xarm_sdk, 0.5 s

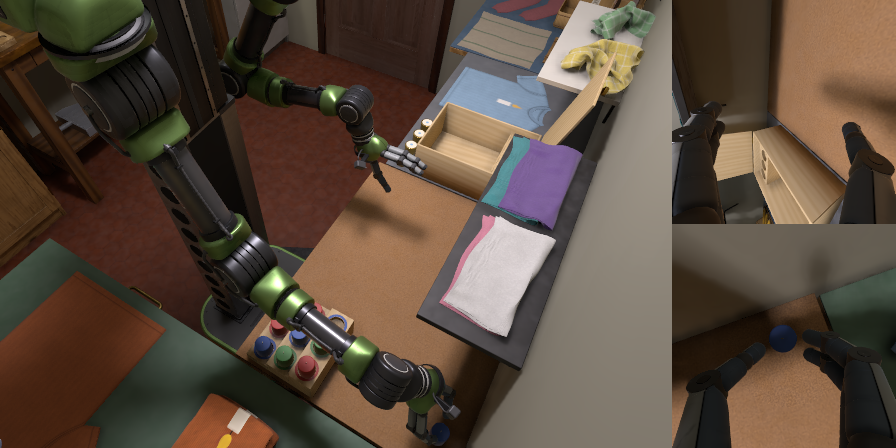R 705 -274 901, 45 -13 -89, -26 -97 1, 41, tips 0 -29 145, 12 28 147, -12 29 147. L 377 213 1001, 84 0 -55, -55 0 -84, 126, tips 0 75 145, 12 -75 147, -12 -74 147. Base. Camera 647 -572 1909, -31 50 -81, 86 51 -1
right.set_servo_cartesian([705.5, -273.8, 901.4, 179.3, -27.7, -14.8])
right.set_gripper_position(275)
right.move_thumb(0.0, -29.4, 145.3)
right.move_index(11.5, 28.3, 146.6)
right.move_middle(-11.5, 28.9, 146.8)
left.set_servo_cartesian([376.6, 213.0, 1000.7, -123.0, 0.0, -89.7])
left.set_gripper_position(850)
left.move_thumb(0.0, 75.3, 145.2)
left.move_index(11.5, -74.6, 146.6)
left.move_middle(-11.5, -74.0, 146.6)
base.move(0.0, 0.0, 0.0)

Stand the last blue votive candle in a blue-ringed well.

right.set_servo_cartesian([719.5, -273.9, 893.7, 179.4, -27.8, -14.9])
right.move_thumb(0.0, -29.7, 145.3)
right.move_index(11.5, 28.4, 146.6)
right.move_middle(-11.5, 29.3, 146.7)
left.set_servo_cartesian([376.2, 213.0, 1000.8, -123.1, -0.1, -89.7])
left.move_thumb(0.0, 75.5, 145.1)
left.move_index(11.5, -74.5, 146.6)
left.move_middle(-11.5, -73.7, 146.1)
base.move(0.1, 0.0, 0.0)
